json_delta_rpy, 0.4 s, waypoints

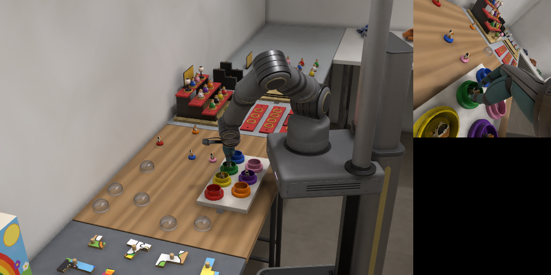R 301 -121 58, 0 0 -100, -21 -98 0, 9, tips 13 24 105, 13 55 106, 6 37 59. Base. Camera 418 1363 936, -2 -89 -46, -100 4 -3

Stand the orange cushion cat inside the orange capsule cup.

{"arm": {"position": {"x": 1.7, "y": -4.4, "z": 13.6}, "rotation": {"roll": 0.0, "pitch": 0.0, "yaw": -0.3}, "grip": 0.22, "thumb": {"thumb_x": 0.0, "thumb_y": -6.3, "thumb_z": -1.0}, "index": {"index_x": 0.0, "index_y": 6.2, "index_z": -1.0}, "middle": {"middle_x": -1.0, "middle_y": -0.1, "middle_z": 3.5}}, "base": {"forward": -0.3, "left": 0.0, "turn_left": 0.0}}
